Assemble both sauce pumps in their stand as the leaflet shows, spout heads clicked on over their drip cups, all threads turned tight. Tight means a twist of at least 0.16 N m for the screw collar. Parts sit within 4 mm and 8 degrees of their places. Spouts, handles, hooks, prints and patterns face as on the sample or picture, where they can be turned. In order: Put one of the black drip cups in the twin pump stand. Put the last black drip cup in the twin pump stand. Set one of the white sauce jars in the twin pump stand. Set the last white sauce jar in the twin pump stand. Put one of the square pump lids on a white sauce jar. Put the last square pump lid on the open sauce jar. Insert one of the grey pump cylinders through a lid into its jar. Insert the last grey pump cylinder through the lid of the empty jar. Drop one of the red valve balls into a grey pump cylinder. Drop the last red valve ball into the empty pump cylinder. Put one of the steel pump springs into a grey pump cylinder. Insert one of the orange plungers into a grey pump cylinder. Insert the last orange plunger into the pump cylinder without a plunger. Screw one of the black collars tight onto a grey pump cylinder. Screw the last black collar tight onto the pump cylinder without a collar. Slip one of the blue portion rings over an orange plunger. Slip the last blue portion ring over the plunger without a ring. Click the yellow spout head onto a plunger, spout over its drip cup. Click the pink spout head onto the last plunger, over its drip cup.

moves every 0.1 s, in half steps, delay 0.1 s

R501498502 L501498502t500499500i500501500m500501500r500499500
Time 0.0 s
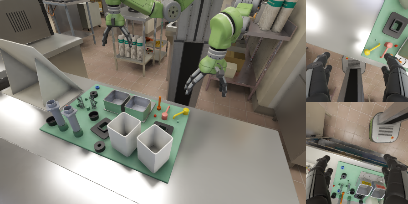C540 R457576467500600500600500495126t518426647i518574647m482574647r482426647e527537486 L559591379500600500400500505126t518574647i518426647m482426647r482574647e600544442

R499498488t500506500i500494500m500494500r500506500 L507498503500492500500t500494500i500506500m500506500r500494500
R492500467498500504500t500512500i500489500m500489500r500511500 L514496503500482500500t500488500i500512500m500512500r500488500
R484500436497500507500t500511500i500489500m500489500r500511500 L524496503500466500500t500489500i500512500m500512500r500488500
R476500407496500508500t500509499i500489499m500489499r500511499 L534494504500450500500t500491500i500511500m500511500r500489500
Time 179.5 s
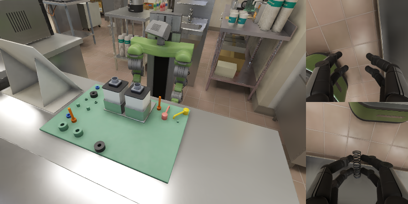C540 R461745477500600499598500482015t518484646i518516646m482516646r482484646e471707550 L539759447500600500439500421059t518529647i518454652m482470647r482530646e563709519

R500494500
hold
hold
Re500486500
R500494503 L500494500
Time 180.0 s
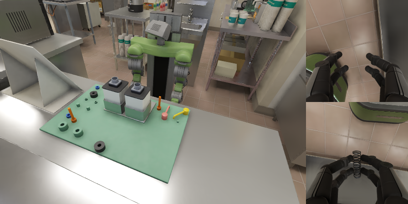C540 R460744477500600499598500482015t518484646i518516646m482516646r482484646e471706550 L539759447500600500439500421059t518529647i518454652m482470647r482530646e563709519

R500486500e501480501 L500488500e500486500
R500478500e500486500 L499478501e500476500
R500470500e500468500 L499470501e500468500
R501466501e500458500 L501464501e500466500
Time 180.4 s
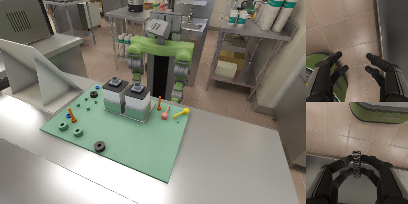C540 R460741477500600499598500482015t518484646i518516646m482516646r482484646e471701550 L539756447500600500439500420059t518529647i518454652m482470647r482530646e563705519

R501456501e500450500 L501456501e500456500
R500450503e500450500 L501450501e500450500
R499442501e500446497 L500442500e499446499
R500440500e498444496 L500440500e499448499
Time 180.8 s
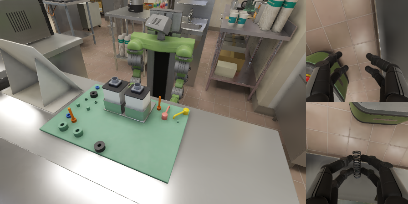C540 R460731477500600499598500482015t518484646i518516646m482516646r482484646e471690550 L539746447500600500439500421059t518529647i518454652m482470647r482530646e563694519

R500444500e500448497 L500446500e499450499
R501452501e500452497 L500452500e500452500
R500452500e500452497 L501452501e500452500
R500452500e500452497 L501452501e500454500
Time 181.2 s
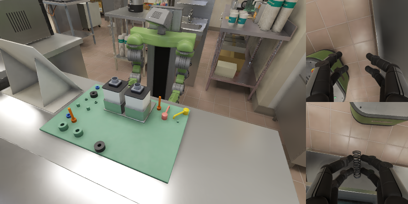C540 R460721477500600499598500482015t518484646i518516646m482516646r482484646e471682550 L539736447500600500439500420059t518529647i518454652m482470647r482530646e563686518

R500452503e499454499 L500452500e500454500
R500456503e500458500 L499456501e500456500
R500456500e500456497 L499456501e500456500
R500458500e500456497 L501458501e500458500
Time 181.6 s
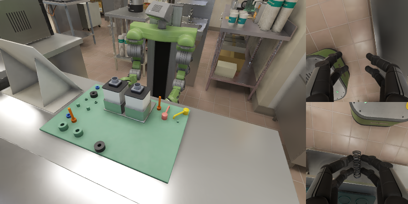C540 R460710477500600499598500482015t518484646i518516646m482516646r482484646e471670550 L539725447500600500439500421059t518529647i518454652m482470647r482530646e563674519

R501456501e500456497 L500456500e500458500
R501456501e500458500 L500456500e500458500
R500456500e500456497 L500456500e500458500
R499458501e499458499 L501458501e500458500
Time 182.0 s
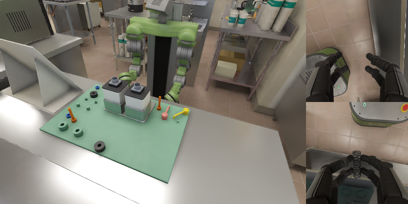C540 R461701477500600499598500482015t518484646i518516646m482516646r482484646e471661550 L539716447500600500439500421059t518529647i518454652m482470647r482530646e563665519

R500456503e500458500 L501456501e500458500
R501458501e500460500 L501458501e500460500
R501458501e500458497 L500458500e500460500
R501460501e500458497 L499458501e500460500
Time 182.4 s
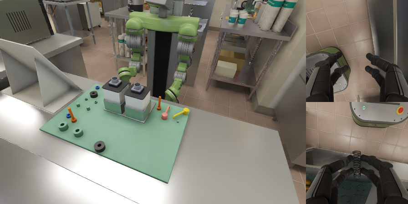C540 R460692477500600499598500482015t518484646i518516646m482516646r482484646e471652550 L539707447500600500439500420059t518529647i518454652m482470647r482530646e563656519

R500458500e500458497 L499458501e500458500
R499460501e500460497 L501460501e500458500
R500460503e500460500 L501460501e500460500
R501458501e500460500 L500458500e500460500
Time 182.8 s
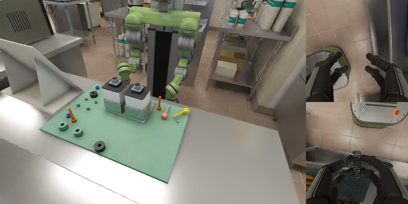C540 R460683477500600499598500482015t518484646i518516646m482516646r482484646e471643550 L539698447500600500439500421059t518529647i518454652m482470647r482530646e563648519

R501458501e500458497 L500458500e500460500
R500458500e500460497 L500458500e500460500
R499462501e500462497 L501460501e500462500
R500464503e500464500 L500464503e500464500
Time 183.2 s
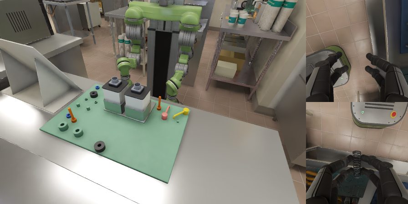C540 R460674477500600499598500482015t518484646i518516646m482516646r482484646e471635550 L539690446500600500439500421059t518529647i518454652m482470647r482530646e563639519

R501472501e500468500 L500472503e500468500
R501478501e500474500 L500480500e500472503
R500488500e500486500 L500488500e500484500
Re500496497
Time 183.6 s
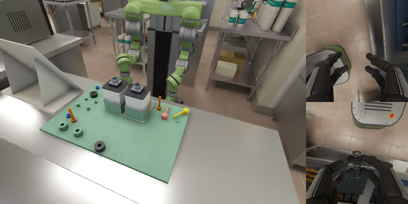C540 R461670477500600499598500482015t518484646i518516646m482516646r482484646e471630550 L539685447501600500439500421059t518529647i518454652m482470647r482530646e563634519

Re500500500 Le500500500
hold
hold
R500498503t500507498i500490496r500513495
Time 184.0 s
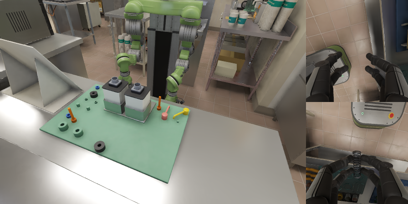C540 R460669477500600499598500482015t518484646i518516646m482516646r482484646e471630550 L539684447500600500439500421059t518529647i518454652m482470647r482530646e563634519

R500496503
R501492501e500494500 L501492501e500494500
R501486501e499488499 L501484501e500488500
R501478501e499480499 L499478501e500480500
R499472501e500474497 L499474501e500474500
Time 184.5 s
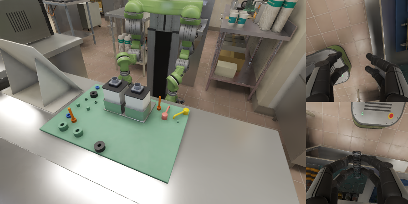C540 R461667477500600499598500482015t518484646i518516646m482516646r482484646e471627550 L539682447500600500439500421059t518529647i518454652m482470647r482530646e563631519

R499466501e500470497 L501466501e500470500
R500460503e500464497 L501460501e499468499
R501460501e500462497 L499460501e499466499
R501462501e500464497 L499462501e499464499
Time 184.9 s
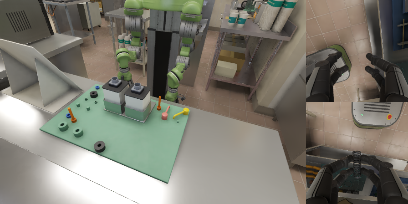C540 R460659477500600499598500482015t518484646i518516646m482516646r482484646e471620550 L539675447500600500439500420059t518529647i518454652m482470647r482530646e563624519

R501466501e500466497 L501464501e500466500
R500464500e500464497 L501462501e500466500
R499466501e499466499 L501466501e500466500
R500466503e500466500 L500466500e500466500
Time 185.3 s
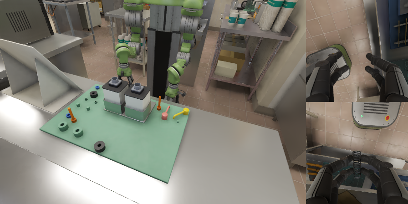C540 R460652477500600499598500482015t518484646i518516646m482516646r482484646e471613550 L539667447500600500439500420059t518529647i518454652m482470647r482530646e563617519

R500464503e500464500 L501464501e500466500
R501462501e500464497 L501462501e500464500
R501464501e500464497 L501464501e500464500
R501464501e500464497 L499464501e500464500
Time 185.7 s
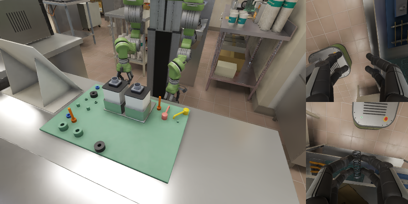C540 R460645477500600499598500482015t518484646i518516646m482516646r482484646e471605550 L539660447500600500439500421059t518529647i518454652m482470647r482530646e563609519

R500462503e500464497 L499462501e499464499
R499466501e500466497 L500464500e500466500
R499466501e500466497 L501464501e500466500
R501466501e500466497 L501466501e500466500
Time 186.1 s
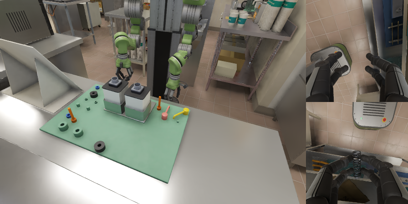C540 R460637477500600499598500482015t518484646i518516646m482516646r482484646e471598550 L539652446500600500439500421059t518529647i518454652m482470647r482530646e563602519

R501466501e500466500 L500468503e500468500
R501468501e500466500 L500468503e500468500
R500464503e500464497 L500464500e500466500
R500464503e500466497 L500464500e500466500
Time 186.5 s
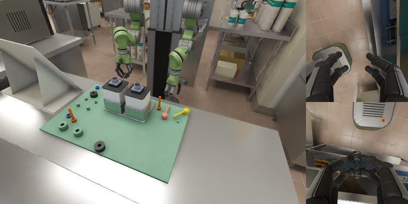C540 R460630477500600499598500482015t518484646i518516646m482516646r482484646e471590550 L539645447500600500439500421059t518529647i518454652m482470647r482530646e563595519

R501464501e500466497 L501464501e500466500
R501466501e500468497 L500466503e500468500
R500466503e500468497 L500466503e500468500
R499468501e500468497 L500468503e500468500
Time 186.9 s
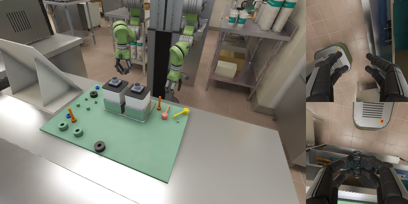C540 R461623477500600499598500482015t518484646i518516646m482516646r482484646e471584550 L539638447500600500439500420059t518529647i518454652m482470647r482530646e563588519

R500468500e500466497 L501468501e500468500
R501466501e500466497 L500468500e499468499
R500466503e500468500 L500466500e499468499
R500468503e500468500 L500466503e500468500
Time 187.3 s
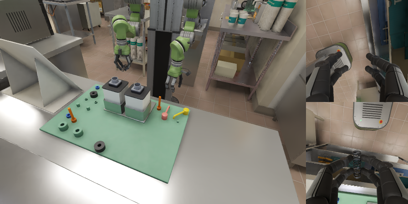C540 R460616477500600499598500482015t518484646i518516646m482516646r482484646e471577550 L539631446500600500439500421059t518529647i518454652m482470647r482530646e563581518

R501468501e500468497 L500466503e500468500
R501466501e500468497 L501468501e500468500
R500468503e500468497 L501468501e500468500
R500468503e500468500 L501468501e500470500
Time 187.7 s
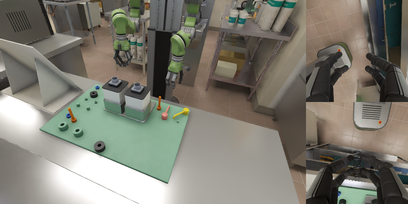C540 R460609477500600499598500482015t518484646i518516646m482516646r482484646e471570550 L539625446500600500439500421059t518529647i518454652m482470647r482530646e563574519

R500468503e500468497 L500468503e500470500
R501468501e500468497 L500468503e500470500
R501470501e500470497 L500470500e500470500
R501470501e500470497 L500470500e499470499
